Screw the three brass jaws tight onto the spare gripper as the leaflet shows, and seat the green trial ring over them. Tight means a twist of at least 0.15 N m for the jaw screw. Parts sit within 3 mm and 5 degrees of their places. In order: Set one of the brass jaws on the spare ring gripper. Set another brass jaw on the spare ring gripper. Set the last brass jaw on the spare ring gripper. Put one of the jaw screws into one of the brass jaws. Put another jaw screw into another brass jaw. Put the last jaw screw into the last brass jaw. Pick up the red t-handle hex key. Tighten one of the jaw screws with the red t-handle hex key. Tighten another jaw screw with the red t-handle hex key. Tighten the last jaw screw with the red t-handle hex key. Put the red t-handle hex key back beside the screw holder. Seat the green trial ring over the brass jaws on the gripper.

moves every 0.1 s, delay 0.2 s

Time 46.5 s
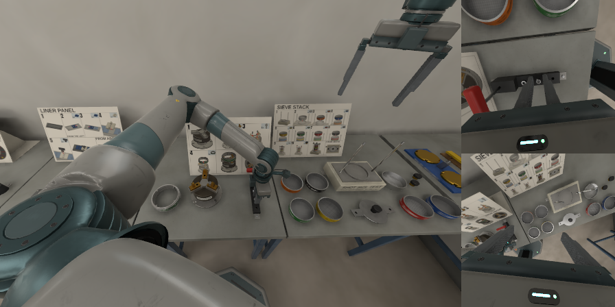C547 R602555357500600500587500451128e616501274 L531665334500600500505500400025e460565368

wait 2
L500499499
L500494499
L499487499
L498474499500498500500
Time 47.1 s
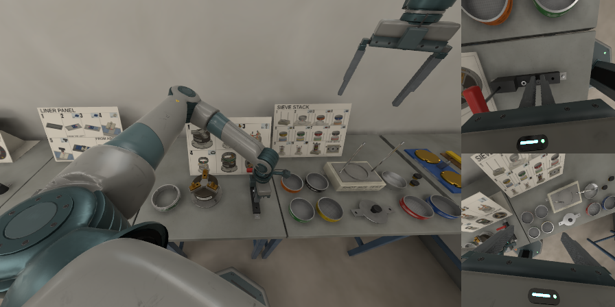C547 R602555357500600500587500451128e616501274 L531665334500600500505500400012e461565368

L495462499500496500500e493476502
L487451500500493500500e483466503
L477445501500491500500
L464445503500489500500
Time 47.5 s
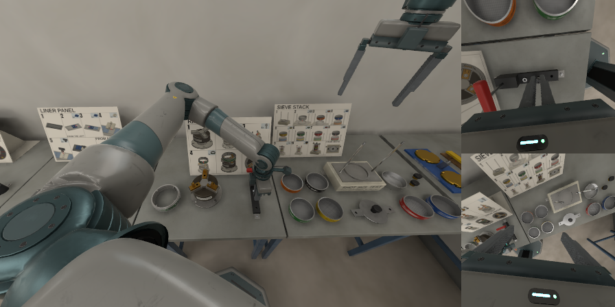C547 R602555357500600500587500451128e616501274 L530657334500600500508500400012e458558368

L453448503500489500500
L445454504500488501500
L440460504500488501500
L436467505500488501500
